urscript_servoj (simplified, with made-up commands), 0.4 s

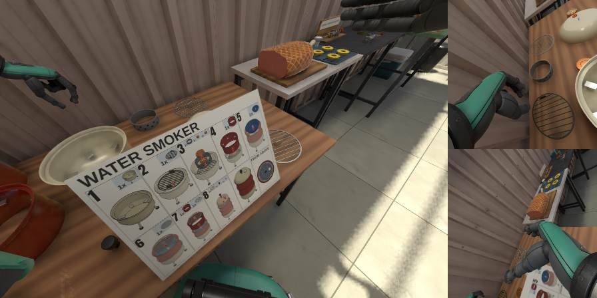R joints 71 60 -20 138 -118 67 -50, 487 -99 437, 39 91 -16, 89 -41 -18, 96, tips 15 -12 123, 21 106 124, 4 106 125, -13 107 122, -28 104 102. L joints 65 65 -6 56 75 -91 -46, 538 611 196, 2 0 -100, -93 36 -2, 20, tips 15 -29 124, 24 -65 125, 6 -64 125, -10 -40 66, -21 -39 59. Torso joints 155. Base. Head 10 36. Camera 189 16 449, 64 14 -76, 16 -99 -4
right: servoj([1.2316, 1.0463, -0.3451, 2.4017, -2.0576, 1.1728, -0.8787])
right: rq_move(0)
right: set_thumb([0.015, -0.012, 0.123])
right: set_index([0.021, 0.106, 0.124])
right: set_middle([0.004, 0.106, 0.125])
right: set_ring([-0.013, 0.107, 0.122])
right: set_little([-0.028, 0.104, 0.102])
left: servoj([1.1298, 1.1303, -0.0972, 0.9750, 1.3101, -1.5797, -0.7976])
left: rq_move(201)
left: set_thumb([0.015, -0.029, 0.124])
left: set_index([0.024, -0.065, 0.125])
left: set_middle([0.006, -0.064, 0.125])
left: set_ring([-0.010, -0.040, 0.066])
left: set_little([-0.021, -0.039, 0.059])
set_torso([0.155])
set_base([0.000, 0.000, 0.0000])
set_head([0.1683, 0.6210])

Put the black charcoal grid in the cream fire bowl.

right: servoj([1.2223, 1.0519, -0.3399, 2.3982, -2.0541, 1.1647, -0.8834])
left: servoj([1.1325, 1.1280, -0.1007, 0.9791, 1.3068, -1.5800, -0.7926])
left: rq_move(203)
left: set_index([0.024, -0.064, 0.125])
left: set_middle([0.007, -0.064, 0.125])
left: set_ring([-0.010, -0.041, 0.066])
set_base([-0.018, 0.034, -0.1069])
